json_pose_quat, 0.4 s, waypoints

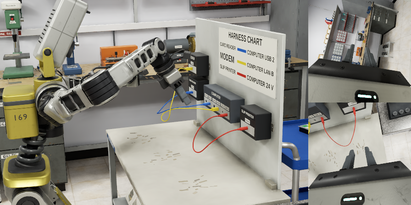R 477 -285 1126, 50 -1 -87, -1 -100 0, 31. L 488 383 1112, 63 77 0, 1 0 -100, 31. Base. Camera -10 -1727 1514, 25 94 -25, 96 -26 -4
{"right": {"position": [0.477, -0.285, 1.126], "rotation": [0.002, 0.966, -0.006, 0.258], "gripper": 0.031}, "left": {"position": [0.488, 0.383, 1.112], "rotation": [0.666, -0.666, 0.235, -0.239], "gripper": 0.031}, "base": [0.000, 0.000, 0.000]}

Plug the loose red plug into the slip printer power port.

{"done": true}
